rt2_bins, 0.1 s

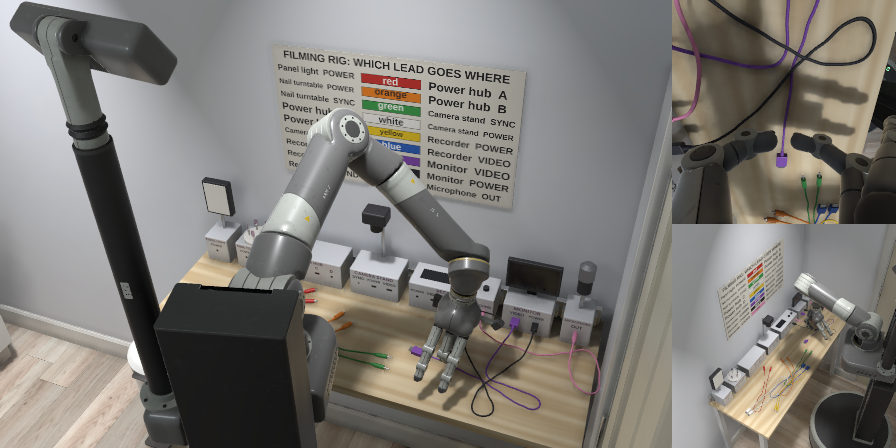R 400 -325 50, 0 9 -100, -93 37 3, 15, tips 0 -20 158, 30 125 157, 0 18 160, -30 125 157. Base. Camera -809 -318 1312, 79 17 -59, 16 -99 -6

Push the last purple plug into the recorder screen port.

0 128 128 128 128 128 128 230 128 128 128 128 128 128 128 128 128 128 128 128 128 128 128
